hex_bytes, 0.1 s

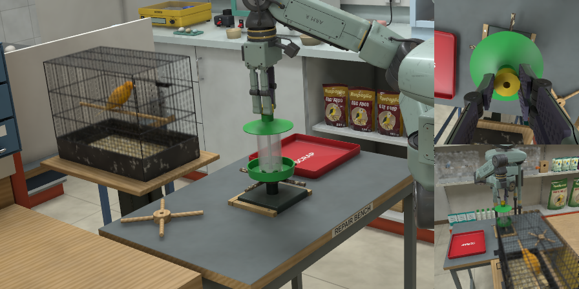R 72 462 1573, 0 100 0, -52 0 -85, 30. Base. Camera 701, -3 33 94, 100 9 0

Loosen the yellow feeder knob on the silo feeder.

8058068007FF8057F9AAA800800800
